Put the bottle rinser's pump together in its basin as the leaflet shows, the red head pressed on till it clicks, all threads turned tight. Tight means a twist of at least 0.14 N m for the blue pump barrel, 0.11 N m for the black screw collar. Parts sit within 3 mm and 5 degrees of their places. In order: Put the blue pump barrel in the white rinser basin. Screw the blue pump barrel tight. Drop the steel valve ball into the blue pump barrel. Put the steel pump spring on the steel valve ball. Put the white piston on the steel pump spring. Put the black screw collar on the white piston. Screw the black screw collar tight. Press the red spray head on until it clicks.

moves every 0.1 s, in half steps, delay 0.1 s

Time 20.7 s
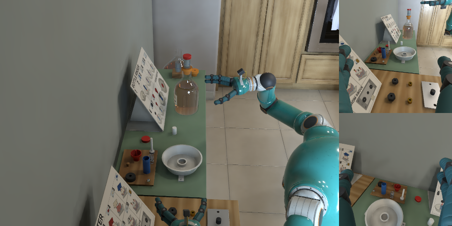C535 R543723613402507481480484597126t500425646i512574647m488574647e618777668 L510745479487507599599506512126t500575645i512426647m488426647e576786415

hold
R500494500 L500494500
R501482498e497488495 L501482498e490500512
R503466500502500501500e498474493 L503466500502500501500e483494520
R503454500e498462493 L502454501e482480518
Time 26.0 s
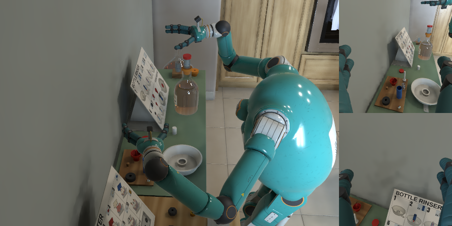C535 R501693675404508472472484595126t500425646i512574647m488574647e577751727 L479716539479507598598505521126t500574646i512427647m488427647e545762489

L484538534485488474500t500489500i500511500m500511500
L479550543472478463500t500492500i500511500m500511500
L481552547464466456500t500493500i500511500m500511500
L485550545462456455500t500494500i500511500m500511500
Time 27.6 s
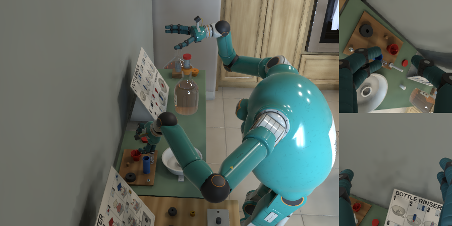C535 R501693675404508473472484595126t500425646i512574647m488574647e577751727 L471759574456577546457437565043t500533646i512472647m488472647e537734486

L503546539498448441500i500497500m500497500
L503548539487448441500
L503552539477448446500
L503556537468450454500
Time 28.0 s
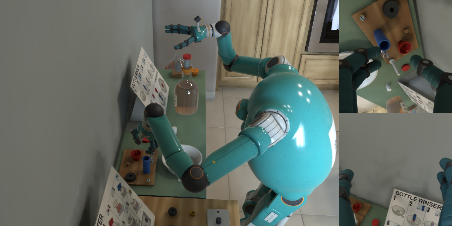C535 R501693675404508473472484595126t500425646i512574647m488574647e577751727 L472771582481594529414470540044t500531646i512470647m488470647e522739502

L501558530465456464500
L502558520467464477500e465496572
L502550510479476487500e482496540
L500534503493490496500
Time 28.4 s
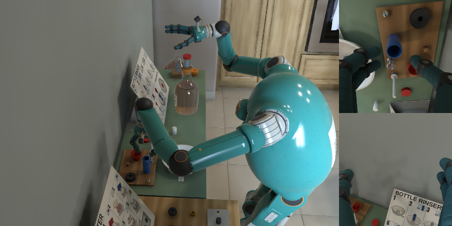C535 R501693675404508473472484595126t500425646i512574647m488574647e576751727 L473784587499600502401499515044t500531646i512470647m488470647e511741522

L500516500497498500500
L500508500
hold
hold
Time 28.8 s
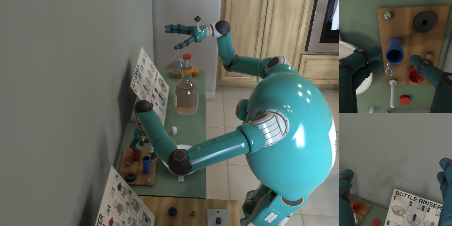C535 R501693675404508473472484595126t500425646i512574647m488574647e576751727 L473787587500600499401500513044t500531646i512470647m488470647e510741524

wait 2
L500506503
L500514503
L500524503
L499530502
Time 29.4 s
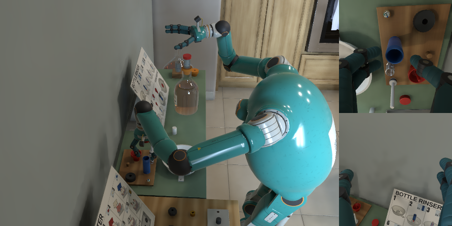C535 R501693675404508472472484595126t500425646i512574647m488574647e576751727 L473789588500600500401500513044t500531646i512470647m488470647e510742524

L500528500
L500520500
L500510500
hold
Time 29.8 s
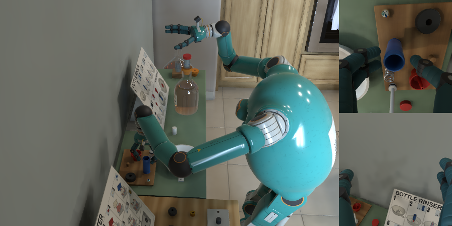C535 R501693675404508472472484595126t500425646i512574647m488574647e576751727 L473794588500600500401500513044t500531646i512470647m488470647e510745524

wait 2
Lt500494500i500505500m500505500
hold
Lt500494500i500505500m500505500
Lt500494500i500505500m500505500
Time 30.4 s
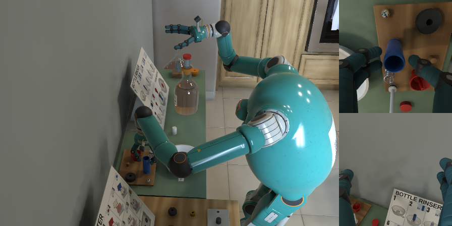C535 R501693675404508472472484595126t500425646i512574647m488574647e576751727 L473795588500600500401500513037t500527646i512473647m488473647e511745524

Lt500494500i500505500m500505500
Lt500494500i500505500m500505500
Lt500494500i500505500m500505500
Lt500499499i500502500m500500499
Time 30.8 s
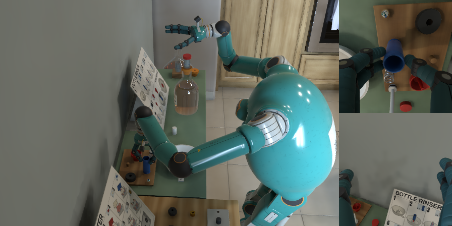C535 R501693675404508472472484595126t500425646i512574647m488574647e576751727 L473794588500600500401500513027t500521646i512478647m488477647e511745524

Lt500492497i500505498m500506498
Lt500485494i500510497m500511497
Lt500480492i500514495m500515495
hold
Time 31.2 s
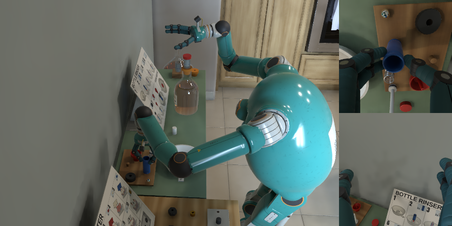C535 R501693675404508472472484595126t500425646i512574647m488574647e576751727 L473795588500600500401500513024t500520645i512479647m488478647e511745524

L500490500500498500500i500514495m500515495
L500474500
L509452505502488501500
L523430509502470501500e492450494
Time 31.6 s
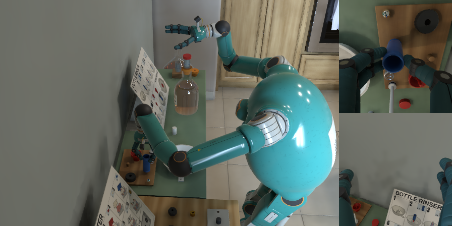C535 R501693675404508472472484595126t500425646i512574647m488574647e576751727 L473791588500600500401500511023t500519645i512480646m488479646e510744524

L545428515500452500500e492432491
L569448524500440500500e495450493
L580474529501434498500e497466497
L585490530500430497500e496480505
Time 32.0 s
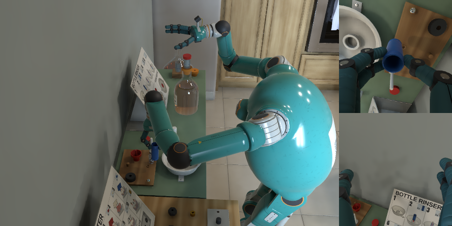C535 R501693675404508472472484595126t500425646i512574647m488574647e577751727 L485778592499600500404499473023t500519645i512480646m488479646e509733523

L585500530501430498500
L586512532501432498500
L582524530501440498500
L569538524498450499500
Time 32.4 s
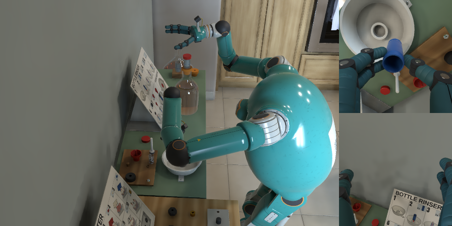C535 R501693675404508472472484595126t500425646i512574647m488574647e576751727 L504779599499600500430500429023t500519645i512480646m488479646e508731525

L545544518500466500500
L519538508501482498500
L504526501
hold
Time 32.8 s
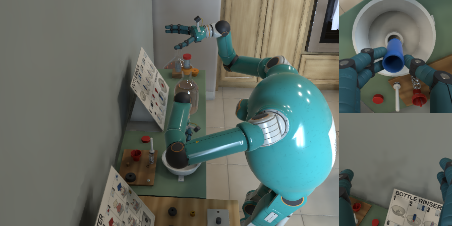C535 R501693675404508472472484595126t500425646i512574647m488574647e576751727 L512787602500600500447500415023t500519645i512480646m488479646e508737528

hold
hold
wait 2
L497500500
hold
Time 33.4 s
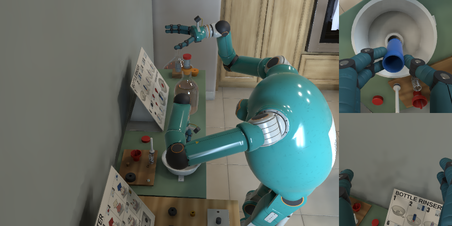C535 R501693675404508472472484595126t500425646i512574647m488574647e576751727 L512788602500600500447500415023t500519645i512480646m488479646e508738528

hold
hold
L503500500
L504502501
L504506501
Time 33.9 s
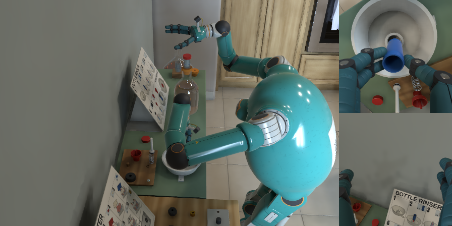C535 R501693675404508472472484595126t500425646i512574647m488574647e576751727 L512788602500600500447500415023t500519645i512480646m488479646e508738528

L504510501
L503512500
L500512500
L500512500
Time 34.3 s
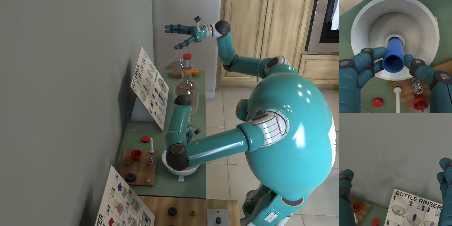C535 R501693675404508472472484595126t500425646i512574647m488574647e576751727 L512790602500600500447500415023t500519645i512480646m488479646e508739528

L500510500
L500510500
L500512500
L500512500
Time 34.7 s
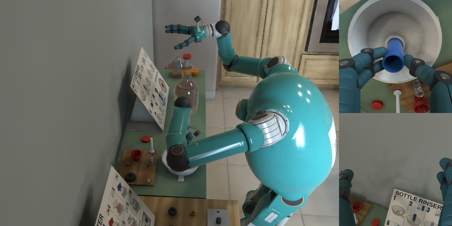C535 R501693675404508472472484595126t500425646i512574647m488574647e576751727 L512792602500600500447500415023t500519645i512480646m488479646e508741528

L500510500
L500500500
L502498501
hold
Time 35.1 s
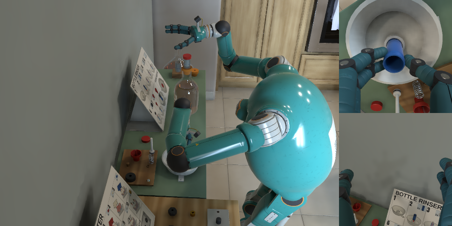C535 R501693675404508472472484595126t500425646i512574647m488574647e576751727 L512793602500600500447500415023t500520645i512480646m488479646e509741528

hold
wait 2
L500502503
L502504504500508500500
L502504504500544500500
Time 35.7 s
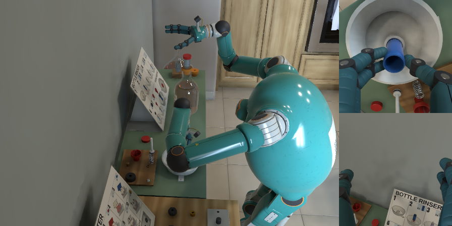C535 R501693675404508472472484595126t500425646i512574647m488574647e576751727 L512793602500600500446500416023t500520646i512480646m488480646e509741528

L500504503500582500500
L500504503500600500500
L500504503500604500500
L502504504498606499500
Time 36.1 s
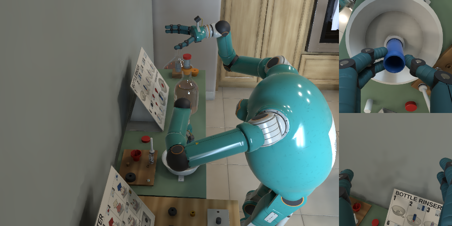C535 R501693675404508472472484595126t500425646i512574647m488574647e576751727 L512793602500600500408500461023t500520646i512481646m488480646e508740528

L502504504498606499500
L503504503500604500500
L503504503500604500500
L503504503498606499500
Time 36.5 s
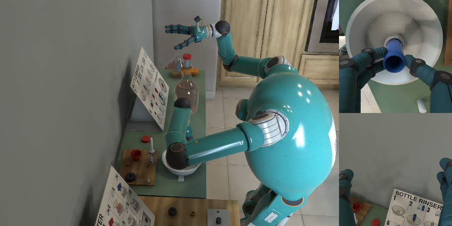C535 R501693675404508472472484595126t500425646i512574647m488574647e576751727 L512793603499600500407499538023t500520646i512481646m488480646e508738528

L503504503498606499500
L504504501498604499500e497486500
L503504500500604497500
L503504500500606497500
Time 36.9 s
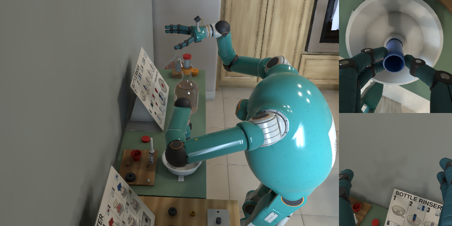C535 R501693675404508472472484595126t500425646i512574647m488574647e576751727 L512794603500600500462500592022t500520645i512480646m488480646e507736529

L503504500500606500500
L503504500500604500500
L503504500498604499500
L501504498498606499500
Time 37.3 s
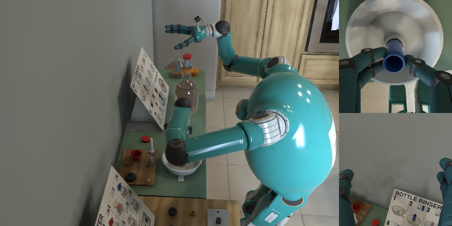C535 R501693675404508472472484595126t500425646i512574647m488574647e576751727 L512794603500600500539500592022t500520645i512480646m488480646e507734528

L501504498500606500500
L501504498500604500500
L501504498498604499500
L500504497498604499500e498488499
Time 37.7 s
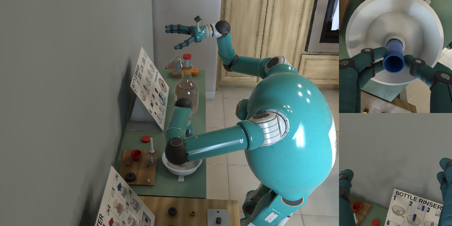C535 R501693675404508472472484595126t500425646i512574647m488574647e576751727 L513794603500600500593500537023t500519645i512480646m488480646e507733528

L500504497498606499500
L498504499500606500500
L498504499500604500500
L498504499498604499500
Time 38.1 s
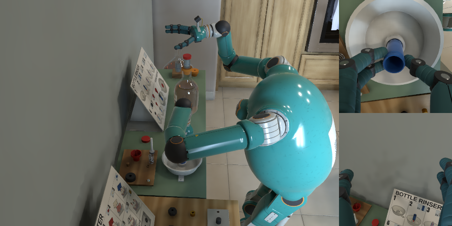C535 R501693675404508472472484595126t500425646i512574647m488574647e576751727 L513794603500600500592500460023t500520645i512480646m488480646e507731528

L498504499498606499500
L497504500500606500500
L499504502500598500500
L499502502500560500500
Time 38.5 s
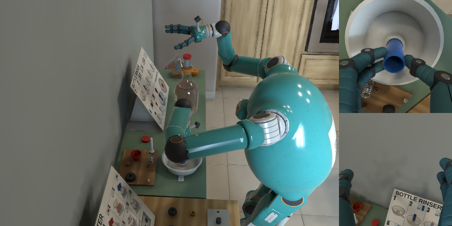C535 R501693675404508472472484595126t500425646i512574647m488574647e576751727 L513794602500600500537500407023t500520645i512480646m488480646e507730528

L499502502500522500500
hold
hold
L500500500
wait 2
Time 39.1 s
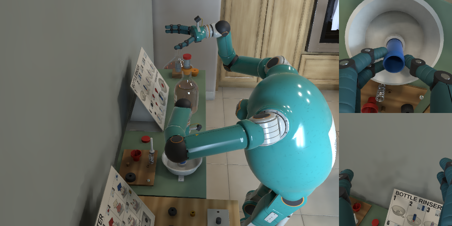C535 R501693675404508472472484595126t500425646i512574647m488574647e576751727 L513794602500600500520500402023t500520645i512480646m488480646e507730528

hold
L500500500
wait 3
Lt500482493m500513496
L499502502t500491497i500506498m500506498
L500504503500498500500t500501500i500500501m500500501
L500504503500496500500t500502500i500498500m500498500
L500504500498490499500t500502500i500497500m500497500
L500504500500454500500t500503500i500496500m500496500
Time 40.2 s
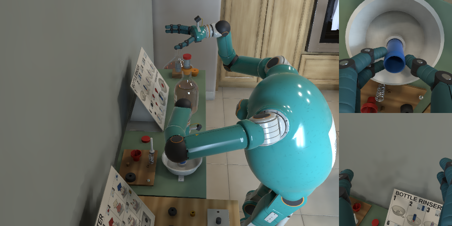C535 R501693675404508472472484595126t500425646i512574647m488574647e576751727 L513794602500600500521500402026t500522646i512479646m488479647e507730528

L500500500500412500500i500496500
L502500501500394500500i500498500m500499500
L502500501502392501500t500502500m500499500
L500500500502392501500i500499500
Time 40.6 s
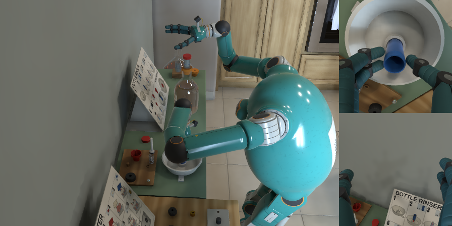C535 R501693675404508472472484595126t500425646i512574647m488574647e576751727 L513794603500600500570500428032t500525646i512476646m488475647e507731528

L498500499500392500500
L499500502500392500500
L500500503500390500500e499502502
L499500502502390501500
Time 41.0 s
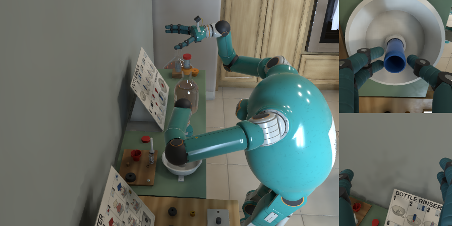C535 R501693675404508472472484595126t500425646i512574647m488574647e576751727 L512794603500600500600500502034t500526646i512475646m488475647e507733528

L499500502502392501500
L500502500500392500500
L500500500500392500500
L499500502500390500500
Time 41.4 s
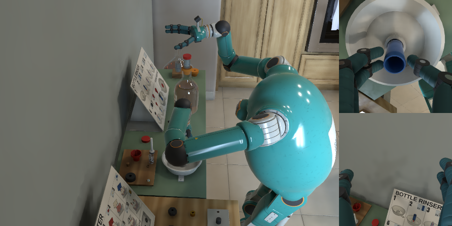C535 R501693675404508472472484595126t500425646i512574647m488574647e576751727 L512794603500600500566500576035t500526646i512475646m488475647e507735528

L499500502500390500500
L498500499500392500500
L498500499500392503500e501502498
L500500500500392503500
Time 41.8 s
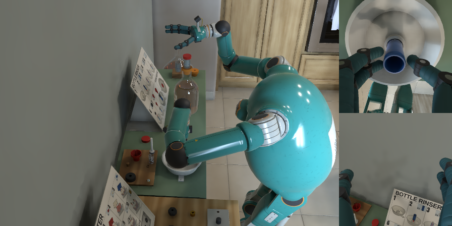C535 R501693675404508472472484595126t500425646i512574647m488574647e576751727 L512794603501600500488500599035t500526646i512475646m488475647e508737528

L500500500500392500500
L498502499501392498500
L498500499500390500500
L500500500500390500500
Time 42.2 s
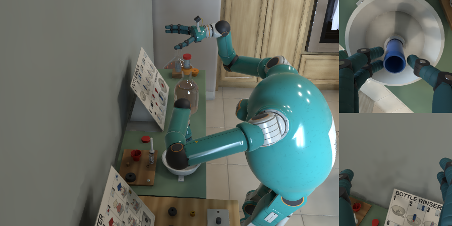C535 R501693675404508472472484595126t500425646i512574647m488574647e576751727 L512794603500600500419500559035t500526646i512475646m488475647e508739528

L500502500502392501500
L500500500500392500500
L501500498500400500500
L501502498500438500500
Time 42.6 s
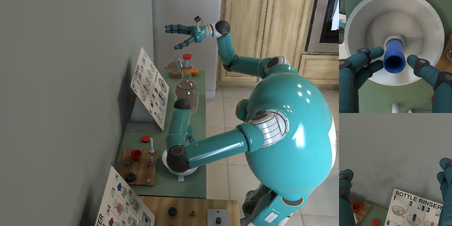C535 R501693675404508472472484595126t500425646i512574647m488574647e576751727 L512794603500600500402500480035t500526646i512475646m488475647e509742528

L500500500500478500500
hold
hold
Lt500495500i500503500m500504500
L500500500500502500500t500494500i500504500m500505500
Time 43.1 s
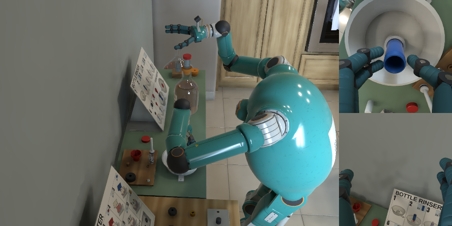C535 R501693675404508472472484595126t500425646i512574647m488574647e576751727 L512794603500600500412500453035t500526646i512475646m488475647e509743528

L500500500500504500500t500494500i500504500m500505500
L500500500500512500500i500504500m500505500
L500500500500546500500t500500499i500504500m500505500e497486500
L500500500500582500500t500497499i500500501m500501500
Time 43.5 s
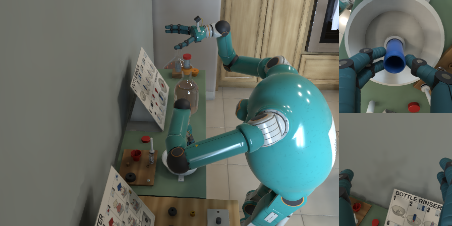C535 R501693675404508472472484595126t500425646i512574647m488574647e576751727 L512794603500600500410500457026t500522646i512478646m488479647e509743528

L499500502500602500500t500490497i500504499m500505498
L499500502500608500500t500483494i500509496m500510496
L500500500500608500500t500481493i500513495m500513495
L502500501500608500500t500481492i500514495m500515495
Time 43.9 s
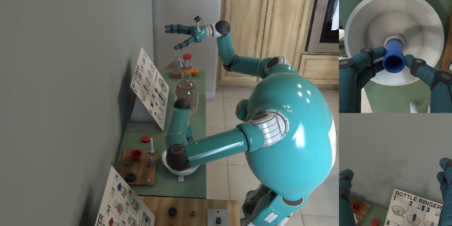C535 R501693675404508472472484595126t500425646i512574647m488574647e576751727 L512794603500600500404500527024t500520646i512479647m488480647e508740528

L503500500498610499500i500513496
L501500498498610499500
L501500498500608500500
L501500498500608500500
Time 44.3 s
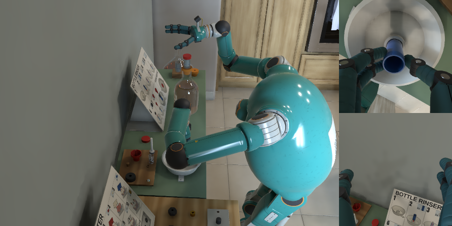C535 R501693675404508472472484595126t500425646i512574647m488574647e576751727 L512795603501600500455500589023t500520645i512480646m488480647e508738528

L501500498500610500500
L500500497500610500500e498484499
L500500497500608500500
L498500499500608500500
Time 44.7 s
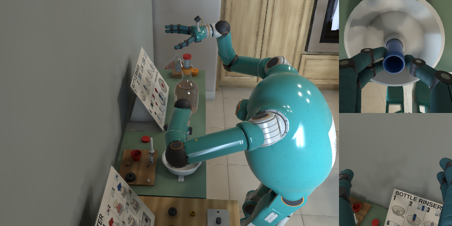C535 R501693675404508472472484595126t500425646i512574647m488574647e576751727 L512795603500600500536500593023t500520645i512480646m488480647e507736528

L498500499500608500500
L498500499500608500500
L498500499499610502500
L498500499500610500500
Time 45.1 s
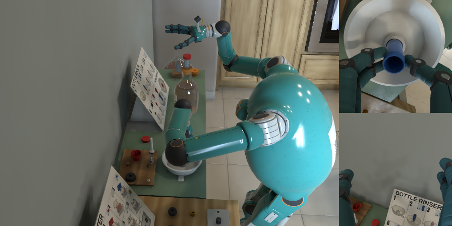C535 R501693675404508472472484595126t500425646i512574647m488574647e576751727 L513795603500600500593499537023t500520645i512480646m488480647e507734528

L497500497500610500500
L496500499500608500500
L497500500500608500500e499486502
L497500500500608500500
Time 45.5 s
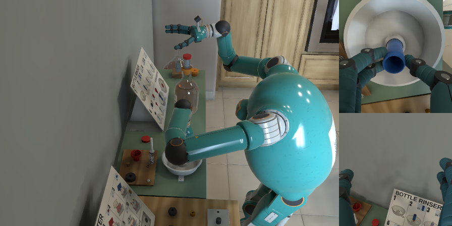C535 R501693675404508472472484595126t500425646i512574647m488574647e576751727 L513795602500600500590500456023t500520645i512480646m488480647e507733528

L497500500500610500500
L497500500500602500500
L499500502500564500500
hold
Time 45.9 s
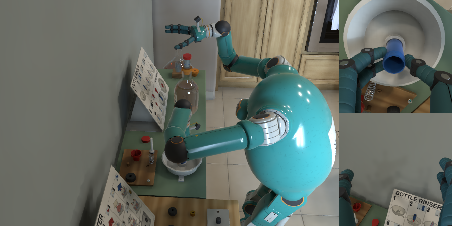C535 R501693675404508472472484595126t500425646i512574647m488574647e576751727 L512795602500600500531500405023t500520645i512480646m488480647e507730528

hold
L499500502500500500500
hold
Lt500486495i500510497m500511496
Lt500495499i500503499m500504499
L499500502500498500500t500501500i500499500m500499500
L499500502500496500500t500502500i500498500m500498500
